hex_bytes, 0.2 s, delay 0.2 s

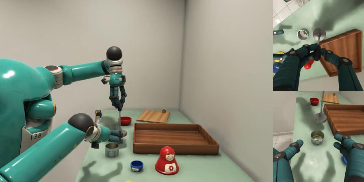R -109 306 696, 18 53 83, 98 -13 -13, 79, tips 0 -49 145, 12 48 147, -12 48 147. L -73 203 855, 12 99 -11, 46 4 89, 5, tips 0 12 144, 12 -10 146, -12 -11 146. Base. Camera 404, 0 16 99, 100 -2 0

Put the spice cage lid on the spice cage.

8047F78008008008005E68008008008008008008008008007DA7A28137FC7F480EFFF800800800800800800800800800800800800
